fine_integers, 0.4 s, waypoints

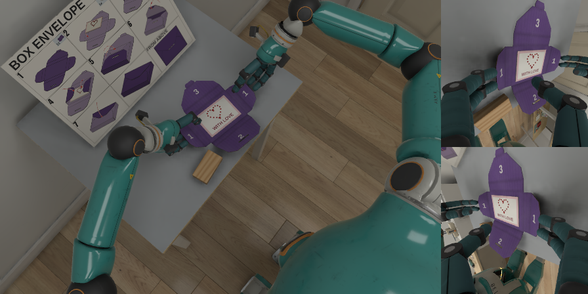R 522 -241 865, 5 68 -73, -5 -73 -68, 72, tips 0 -45 145, 12 45 146, -12 44 146. L 538 -47 857, -4 -60 -80, -6 -80 60, 53, tips 0 36 145, 12 -35 147, -12 -35 146. Base. Camera 258 115 1748, 21 -21 -96, -70 -71 0
52204,-24070,86463,-23887,864,-415,7248,0,-4531,14545,1152,4469,14645,-1151,4386,14637,53791,-4741,85654,24967,-916,-252,5310,0,3563,14530,1151,-3452,14685,-1151,-3461,14638,0,0,0

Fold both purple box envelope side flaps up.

52288,-23207,86567,-23841,859,-399,7245,0,-4567,14540,1151,4487,14647,-1151,4412,14608,53707,-5677,85665,25000,-972,-252,5312,0,3562,14533,1152,-3415,14680,-1152,-3483,14629,-2,0,0
